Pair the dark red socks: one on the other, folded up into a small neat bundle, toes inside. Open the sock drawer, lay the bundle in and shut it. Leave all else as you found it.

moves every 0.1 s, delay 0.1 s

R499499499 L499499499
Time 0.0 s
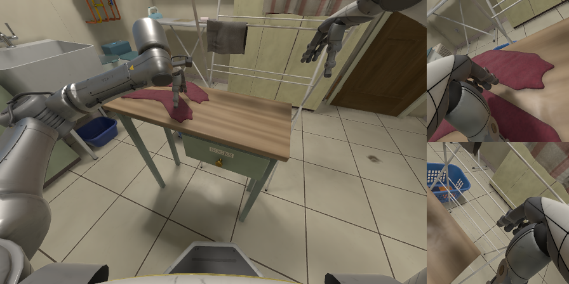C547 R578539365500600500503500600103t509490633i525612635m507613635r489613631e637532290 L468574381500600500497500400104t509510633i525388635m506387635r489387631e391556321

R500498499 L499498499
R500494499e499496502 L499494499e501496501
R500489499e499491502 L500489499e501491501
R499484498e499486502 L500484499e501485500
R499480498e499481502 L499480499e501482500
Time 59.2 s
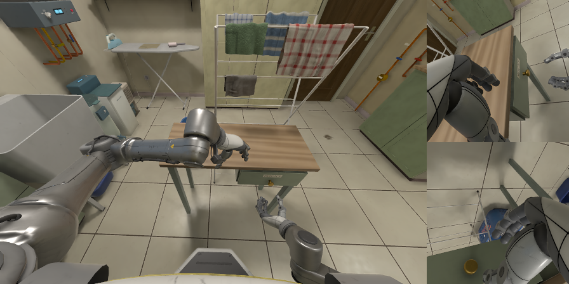C547 R566664312525519595434575502050t513518634i525583635m506584635r488584631e634613216 L518612328500600500409500458100t509507634i525391636m507391635r488391631e412592322

R499499499
hold
hold
hold
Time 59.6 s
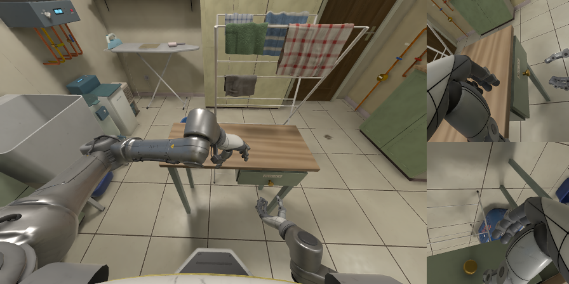C547 R566664312525519595434575502050t513518634i525583635m506584635r488584631e634613215 L518612328500600500409500458100t509507634i525391636m507391635r488391631e412592322

hold
hold
hold
hold
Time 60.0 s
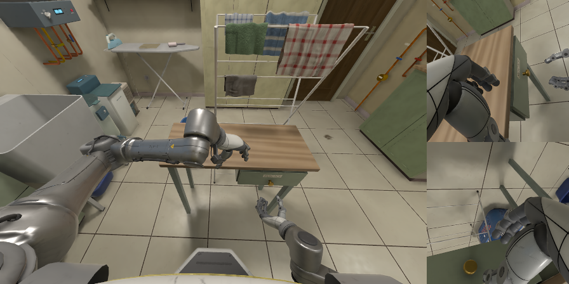C547 R566664312525519595434575502050t513518634i525583635m506584635r488584631e634613215 L519612328500600500409500458100t509507634i525391636m507391635r488391631e412592322

done
